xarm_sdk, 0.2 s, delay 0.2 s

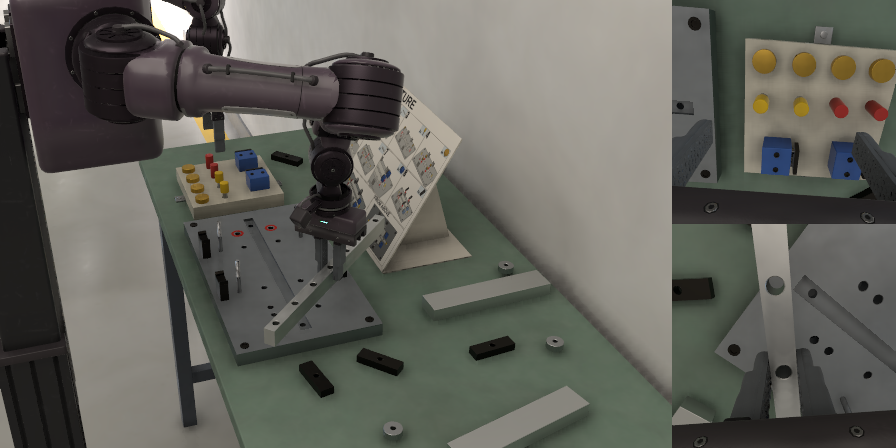R 388 -100 125, -1 0 -100, -69 72 0, 19. L 301 411 167, 0 0 -100, 0 100 0, 110. Base. Camera -20 -1312 963, 28 82 -50, 95 -33 0
right.set_servo_cartesian([388.1, -99.8, 124.7, 179.8, -0.2, -136.4])
right.set_gripper_position(144)
left.set_servo_cartesian([301.4, 410.7, 167.3, -179.9, 0.1, 179.7])
left.set_gripper_position(850)
base.move(0.0, 0.0, 0.0)

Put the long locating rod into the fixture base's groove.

right.set_servo_cartesian([368.1, -6.1, 133.1, 179.6, 0.2, -118.7])
right.set_gripper_position(0)
left.set_servo_cartesian([301.0, 410.7, 167.1, -179.9, 0.1, 179.7])
base.move(-0.2, 0.2, 0.0)
